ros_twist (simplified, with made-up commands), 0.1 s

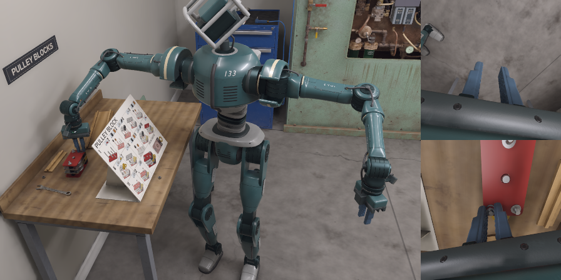R 340 -572 86, 0 0 -100, 56 -83 0, 12. L 309 622 100, 0 0 -100, 80 60 0, 26. Base. Camera 1339 565 1042, -75 -37 -56, -42 91 -4

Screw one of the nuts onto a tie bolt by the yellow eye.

right_twist: {linear: {x: -0.003, y: 0.008, z: -0.003}, angular: {x: 0.00, y: -0.02, z: -0.37}}
right_gripper: {position: 0.027}
left_twist: {linear: {x: 0.000, y: 0.000, z: 0.000}, angular: {x: 0.00, y: 0.00, z: 0.00}}
left_gripper: {position: 0.026}
cmd_vel: {linear: {x: 0.000, y: 0.000}, angular: {z: 0.00}}
